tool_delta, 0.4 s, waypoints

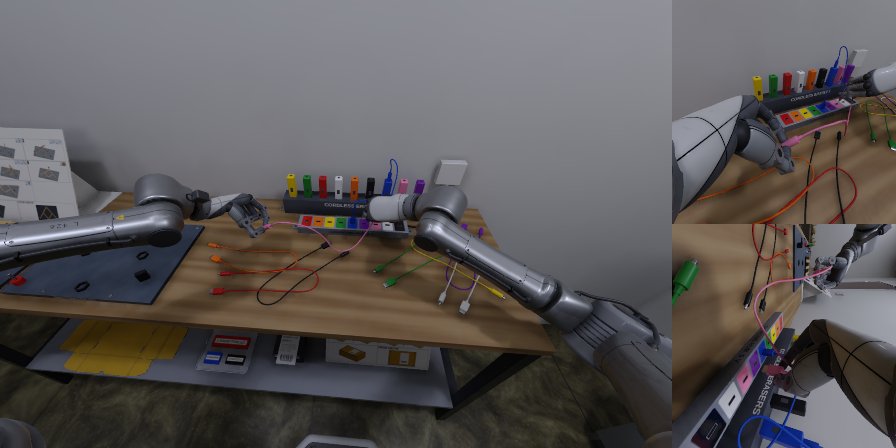R 113 464 556, -6 62 79, -100 -3 -5, 2, tips 17 39 134, 17 65 135, 7 49 68, -11 46 60. L -186 438 458, 58 80 -15, -24 0 -97, 0, tips 18 -42 122, 20 -63 123, 7 -49 68, -11 -47 60. Base. Head 4 42. Camera 557, 0 67 74, 100 0 0

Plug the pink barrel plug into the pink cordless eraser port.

R506484526514505509498t505535482i507466482m500500500r500500500 L544496511516528485500t502485494i502514493m500500500r500500500 B500500500 E500500
